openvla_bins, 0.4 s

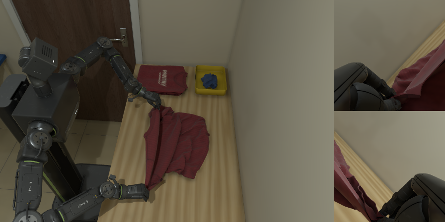R -96 375 1171, 40 54 74, 90 -39 -21, 0, tips 14 29 103, 18 40 105, 3 35 104, -11 38 102, -23 39 92. L -54 -20 1511, 39 70 60, -86 4 51, 0, tips 17 -39 103, 19 -48 107, 4 -37 103, -10 -38 102, -23 -40 92. Base. Camera 1265, 1 -65 -76

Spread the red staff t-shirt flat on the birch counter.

116 163 134 127 122 133 0 128 128 128 128 128 128 128 128 128 128 128 128 128 128 128 116 163 134 131 123 132 0 128 128 128 128 128 128 128 128 128 128 128 128 128 128 128 128 128 128
